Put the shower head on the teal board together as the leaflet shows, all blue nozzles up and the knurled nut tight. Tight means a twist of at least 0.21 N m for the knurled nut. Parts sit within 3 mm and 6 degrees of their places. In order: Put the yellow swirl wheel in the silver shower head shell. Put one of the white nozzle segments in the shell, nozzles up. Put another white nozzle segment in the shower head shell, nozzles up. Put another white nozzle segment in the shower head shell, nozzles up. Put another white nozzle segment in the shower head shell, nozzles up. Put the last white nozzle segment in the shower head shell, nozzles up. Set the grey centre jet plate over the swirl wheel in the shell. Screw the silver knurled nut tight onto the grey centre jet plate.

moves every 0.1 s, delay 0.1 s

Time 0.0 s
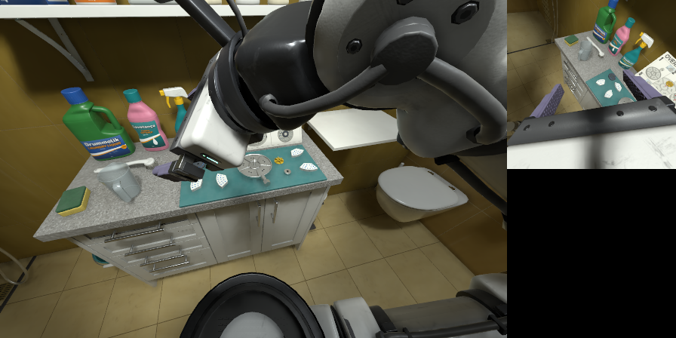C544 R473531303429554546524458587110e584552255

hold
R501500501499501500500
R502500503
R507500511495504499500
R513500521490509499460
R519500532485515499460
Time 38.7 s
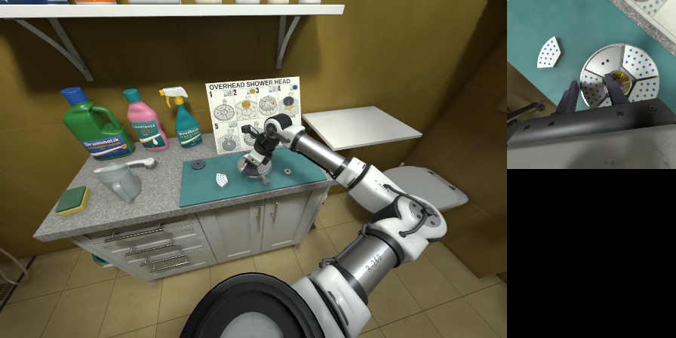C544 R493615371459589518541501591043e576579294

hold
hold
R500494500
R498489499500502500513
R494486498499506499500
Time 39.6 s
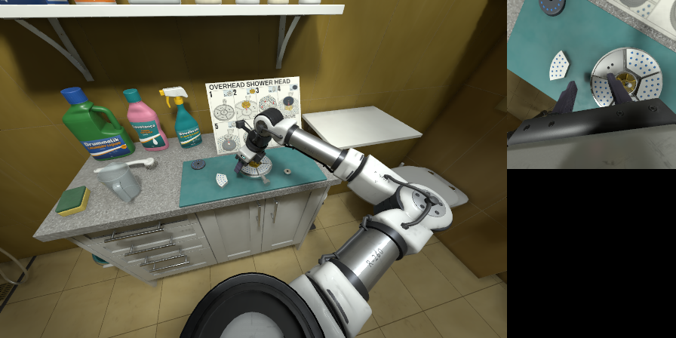C544 R485610369467591525564502577057e574569297

R462501488499535498500
R466504489500532500500
R471507490501527501500e475483523
R481506494501519501500
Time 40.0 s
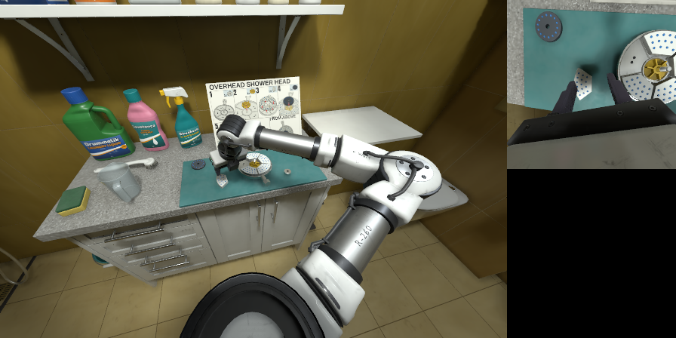C544 R471611365482591536590501543057e565558306

R489503497501511500500
hold
R499500499
hold
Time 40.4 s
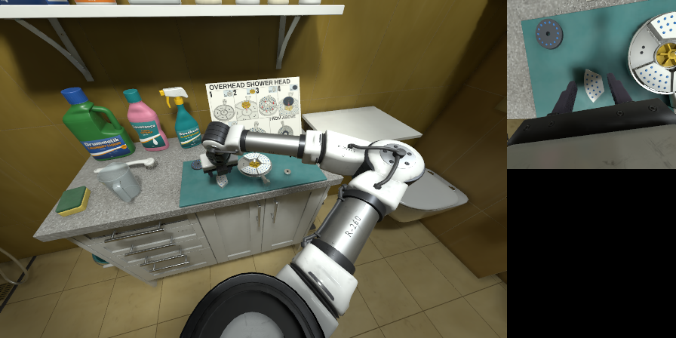C544 R468612364485591539594501534057e562556309

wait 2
R500501500
R500503500
R499507500
R499511500
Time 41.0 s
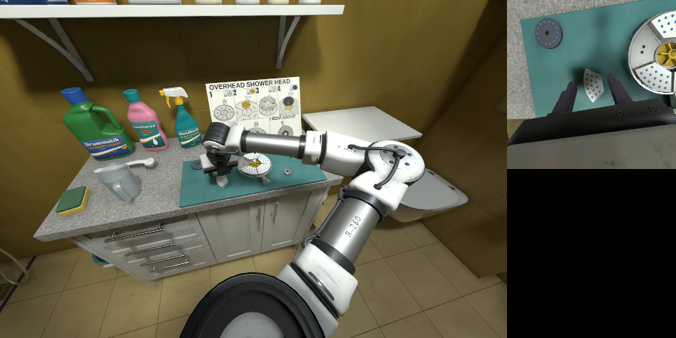C544 R468613364485591538594501534057e562557309

R499514500
R500514500500501501478
R500509500
R501505500
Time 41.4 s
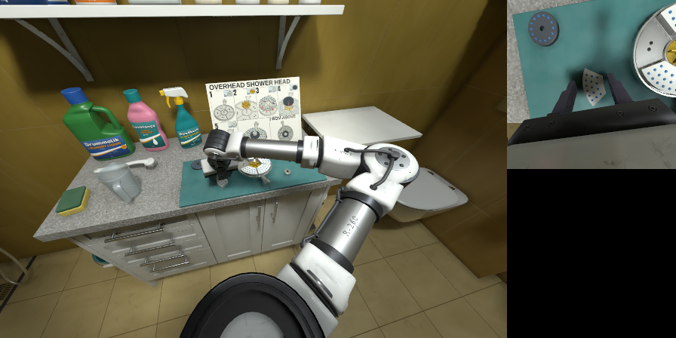C544 R468618364485591539594502534057e562559309

R500502500
hold
hold
hold
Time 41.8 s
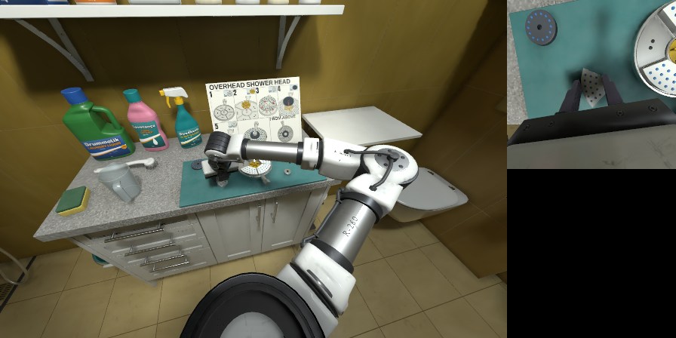C544 R468619364485591539594501534039e562560310

hold
R500494500
R502487502501501500500
R509476508500505499500
R517472517499510499500
R529477529499518500500
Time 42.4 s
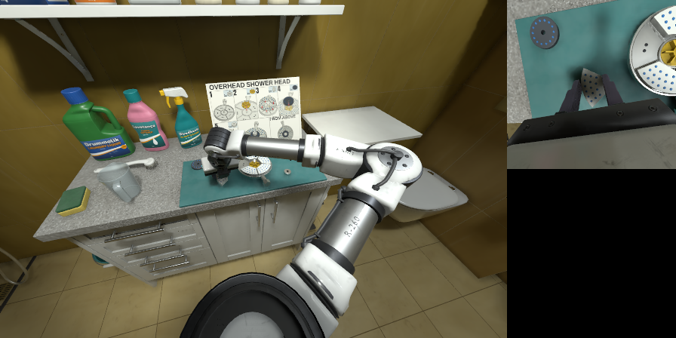C544 R470612366487591539596501530039e562555308

R538489537499523500500
R540501539500525500500
R535507534500522499500
R524507523501515499500
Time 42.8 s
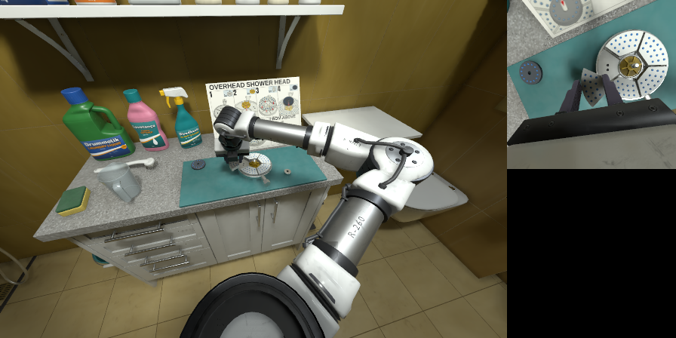C544 R484609379499591540600502500039e562554307

R514503513501508499500
R506501505
R501500501500501500500
hold
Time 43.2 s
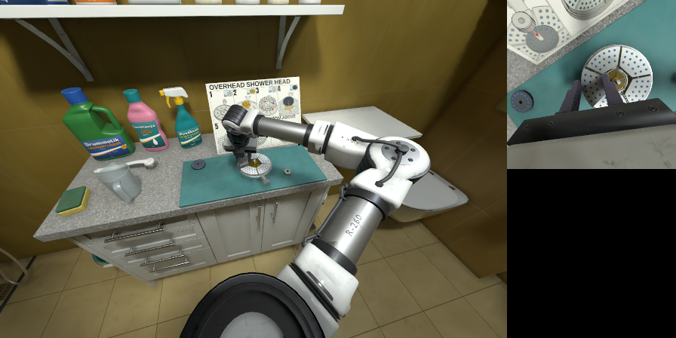C544 R490610384504591541599501489039e562554308

hold
R500500500
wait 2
R500501500
R500502500501501500500
R500505500
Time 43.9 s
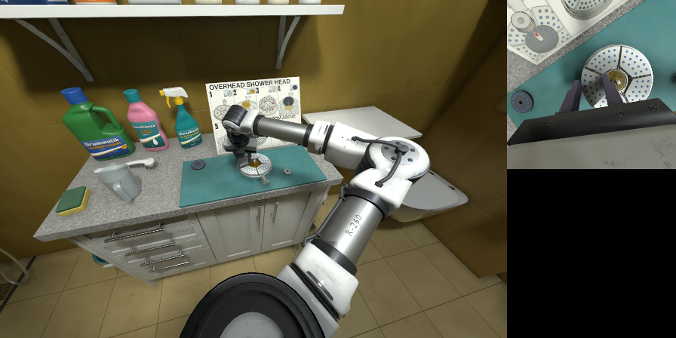C544 R490611384504591541599501489039e562554308

R500508500
R500510500
R500510500
R500507499
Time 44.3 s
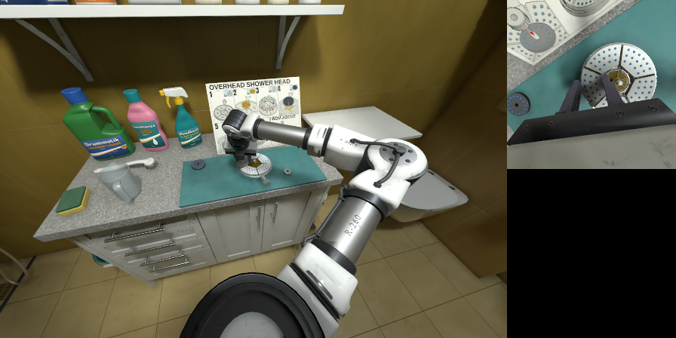C544 R490614384504591541599501488039e562555308

R500504499
R500502500
hold
hold
R500500500500500500510
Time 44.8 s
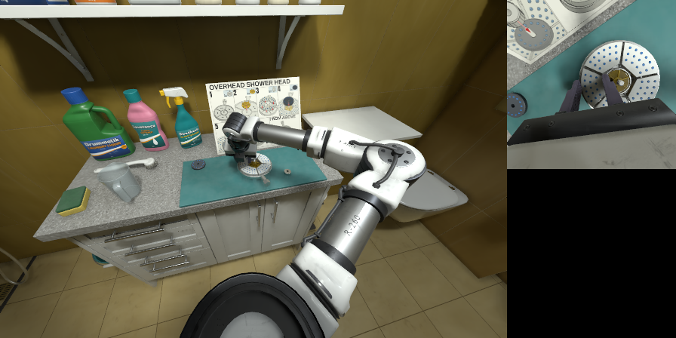C544 R490615384504591541599501488039e562556308

R500500500500500500505
hold
hold
hold
hold
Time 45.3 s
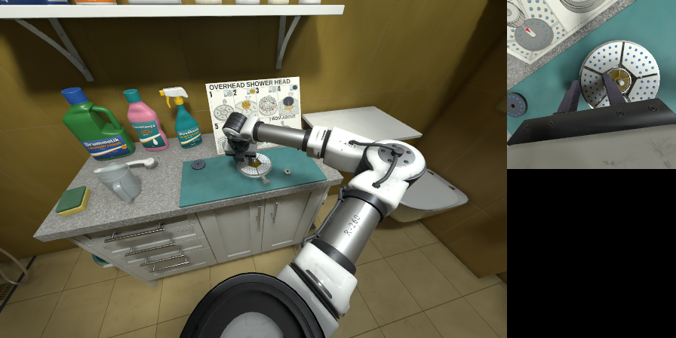C544 R490615384504591541599501488044e562556308

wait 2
R500495500
R498489501500499500532
R491485501500497500500
R482487501500495500500
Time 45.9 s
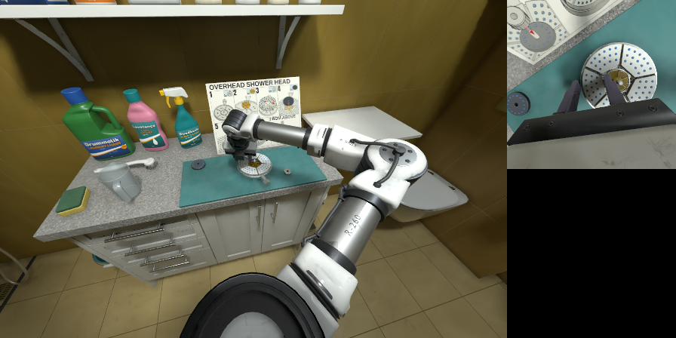C544 R488612384503591541599501490045e561554309

R467492501500491500500
R454497502501487500500
R444501502501483501500
R441504502502482501500
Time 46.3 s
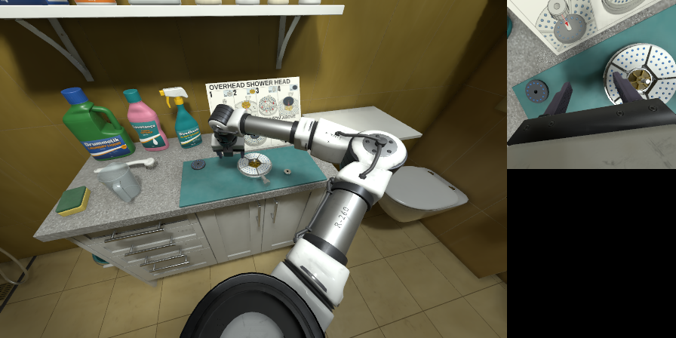C544 R472610385496591542600501506076e553554316

R440507502502482501500
R440509503503482500500
R447507502503484500500
R456503502503487501500
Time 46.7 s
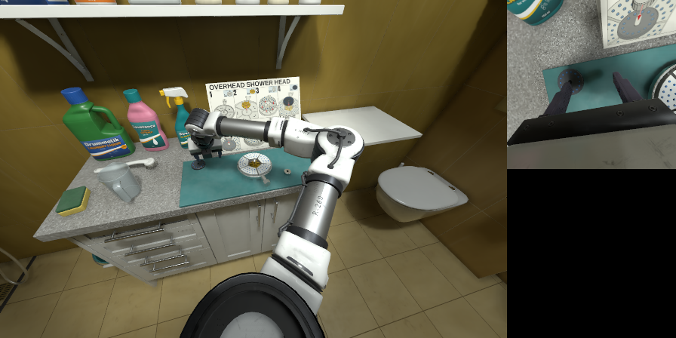C544 R448613386486589542595501530076e540558325

R472500501502492501500
R485500501501495501500
R495500500
hold
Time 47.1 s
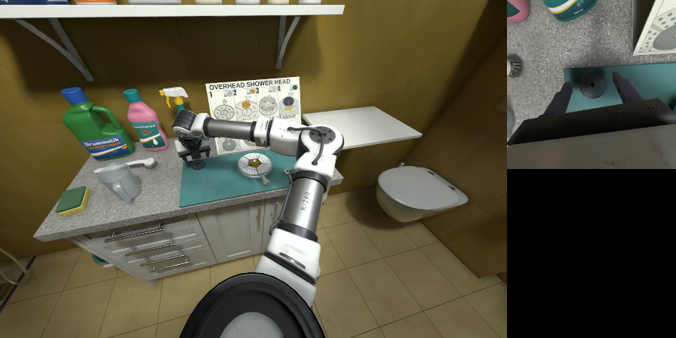C544 R441613387482589543592501538076e536559328

hold
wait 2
R500501500
R500503500
R500507500
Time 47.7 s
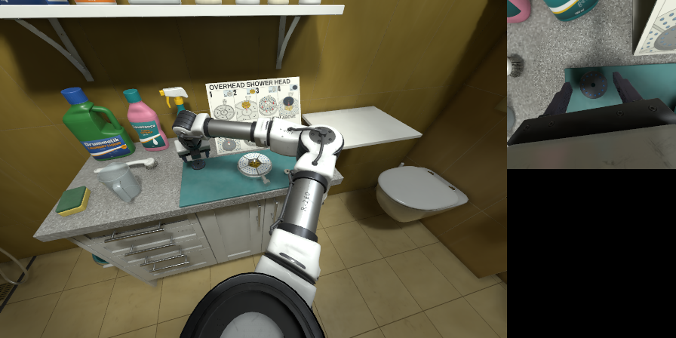C544 R440613387481588543593501538076e536559328

R500511499
R499514499
R499513499500500500477
R499509499
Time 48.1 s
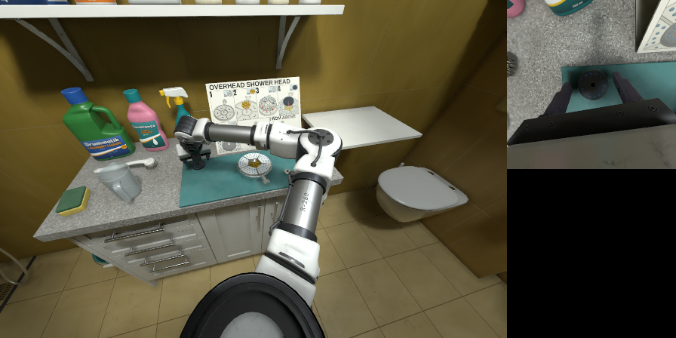C544 R440618386482589543593501538076e536561329

R500505499
hold
hold
hold
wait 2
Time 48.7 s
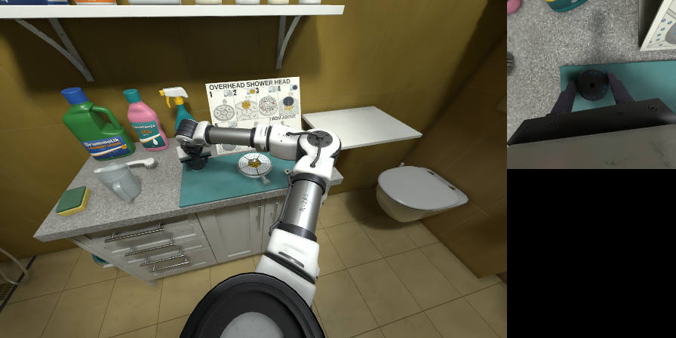C544 R440619386481588543593501538059e536562329

R500497500
R502491500
R508477500500501500500
R518466499
R532465498500503500500
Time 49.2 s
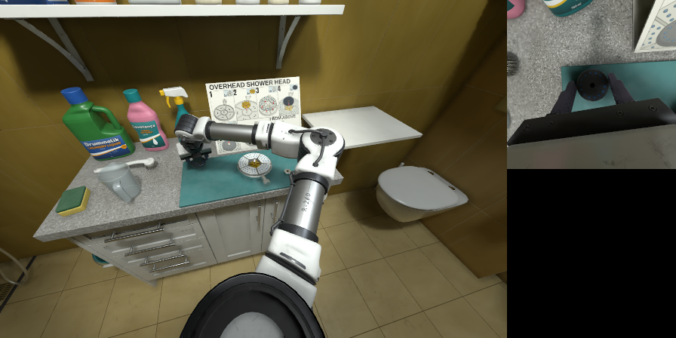C544 R444612386482588543593501537059e539558326

R545474497499503499500
R554486497499504499500
R558495497499504500500
R559499497500505500500
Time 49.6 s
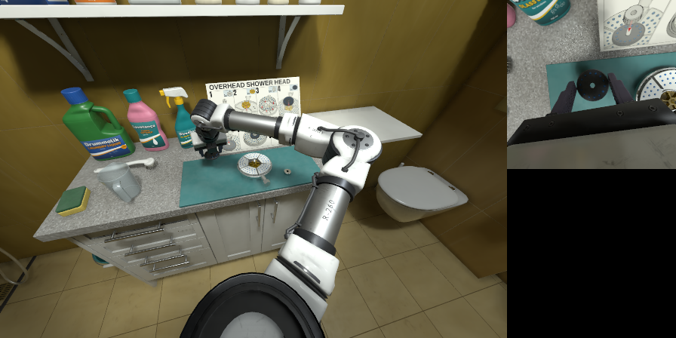C544 R463604384484589543595501533059e553555316

R560500496500505500500
R559500496500504499500
R558501496499504500500
R551500497499504500500
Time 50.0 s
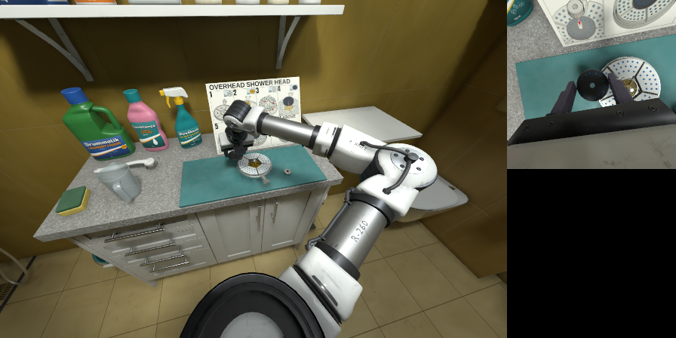C544 R487604383487589544596501527059e567557302

R542500497500504500500
R527500498
R514500500
R505500500
